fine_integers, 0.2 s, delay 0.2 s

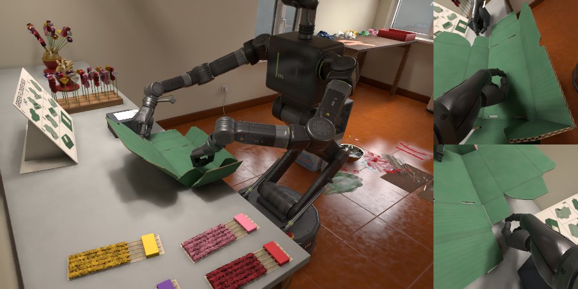R 651 -258 769, 14 12 -98, 76 63 18, 0, tips 33 78 95, 29 110 121, 5 41 64, -10 38 59, -22 38 54. L 563 93 777, -4 10 -99, -32 94 11, 0, tips 33 -78 95, 29 -111 120, 6 -40 64, -9 -38 59, -21 -37 55. Base. Camera 1107 875 1439, -52 -69 -50, -82 57 6
65060,-25839,76929,13045,27672,2550,0,3292,7797,9488,2890,10962,12149,519,4058,6415,-988,3800,5905,-2211,3799,5424,56264,9349,77711,5100,-30714,-1638,0,3265,-7754,9478,2911,-11101,12038,553,-3999,6369,-941,-3781,5912,-2138,-3743,5470,0,0,0

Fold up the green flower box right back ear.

62674,-24193,78390,11397,28173,3257,0,3279,7836,9521,2899,10948,12153,516,4060,6405,-992,3759,5880,-2197,3799,5417,56033,9599,76589,5108,-30582,-2420,0,3274,-7826,9461,2712,-10531,12244,550,-4000,6361,-944,-3780,5900,-2123,-3784,5473,-6,7,-1
